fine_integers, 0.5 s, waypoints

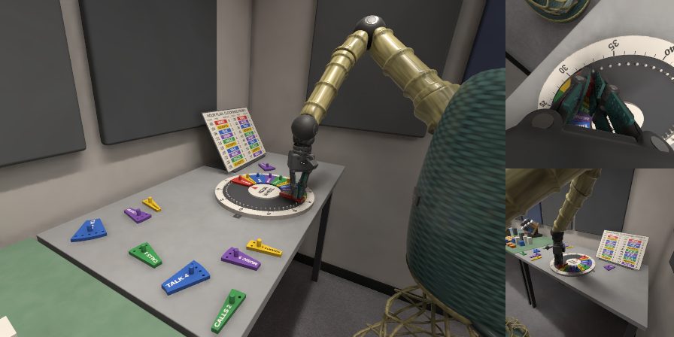R 516 -178 47, 0 1 -100, 88 48 0, 10. Camera 353 644 417, 36 -87 -33, -92 -40 5
51597,-17783,4660,-16055,-26972,-84,1039

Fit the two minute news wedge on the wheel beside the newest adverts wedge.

51578,-17922,3678,-16173,-26911,-121,49
